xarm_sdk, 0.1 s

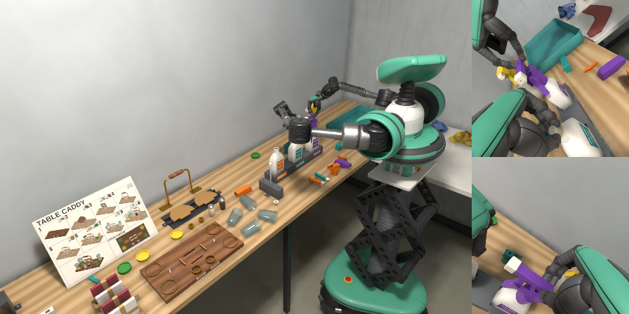R 541 -106 274, 0 0 -100, 100 -4 0, 9, tips 15 35 124, 23 59 125, 7 59 125, -10 43 56, -22 42 51. L 541 57 211, 1 -2 -100, 1 100 -2, 7, tips 15 -33 124, 23 -54 125, 7 -55 125, -10 -43 56, -22 -42 51. Base. Camera -483 1370 1100, 65 -55 -52, -68 -73 -7
right.set_servo_cartesian([540.6, -106.2, 274.5, -179.8, -0.2, 87.6])
right.set_gripper_position(82)
right.move_thumb(14.9, 34.8, 123.7)
right.move_index(22.9, 59.1, 124.7)
right.move_middle(7.1, 59.1, 124.8)
right.move_ring(-10.3, 43.1, 56.1)
right.move_little(-22.0, 41.7, 50.9)
left.set_servo_cartesian([541.1, 57.0, 210.5, -178.7, 0.6, 179.6])
left.set_gripper_position(59)
left.move_thumb(14.6, -33.1, 124.2)
left.move_index(23.2, -54.4, 125.3)
left.move_middle(6.6, -55.1, 125.3)
left.move_ring(-9.7, -42.6, 55.8)
left.move_little(-22.0, -41.8, 51.0)
base.move(0.0, 0.0, 0.0)

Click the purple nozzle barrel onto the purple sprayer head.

right.set_servo_cartesian([540.5, -105.5, 270.1, -179.6, 1.0, 87.6])
right.set_gripper_position(0)
right.move_thumb(17.8, 59.8, 113.7)
right.move_index(21.1, 46.9, 119.6)
right.move_middle(5.8, 47.2, 118.9)
right.move_ring(-10.5, 43.4, 56.0)
right.move_little(-21.5, 41.4, 51.3)
left.set_servo_cartesian([541.1, 56.9, 210.8, -178.7, 0.6, 179.6])
left.set_gripper_position(0)
left.move_thumb(15.6, -38.1, 123.2)
left.move_index(22.2, -50.4, 123.3)
left.move_middle(6.6, -53.1, 124.3)
left.move_ring(-9.9, -42.4, 55.8)
left.move_little(-21.6, -41.8, 51.0)
base.move(0.1, 0.2, 0.0)
